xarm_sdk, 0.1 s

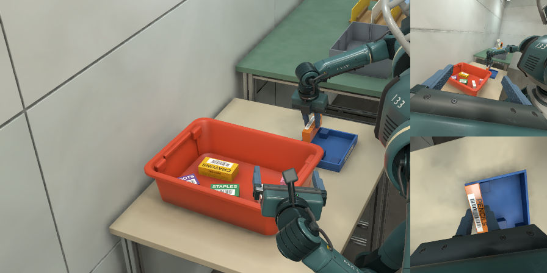R 377 -443 85, -7 -20 -98, -98 21 3, 27. L 329 323 434, 27 -96 -7, -95 -26 -16, 110. Base. Camera 153 1324 1193, 27 -79 -54, -96 -28 -7
right.set_servo_cartesian([376.6, -442.7, 85.2, 178.1, -12.0, -101.7])
right.set_gripper_position(209)
left.set_servo_cartesian([329.2, 322.8, 433.9, -113.8, -80.0, -140.8])
left.set_gripper_position(850)
base.move(0.0, 0.0, 0.0)

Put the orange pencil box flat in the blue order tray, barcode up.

right.set_servo_cartesian([377.6, -443.7, 78.2, 178.1, -12.0, -101.6])
right.set_gripper_position(106)
base.move(-0.1, -0.2, 0.0)
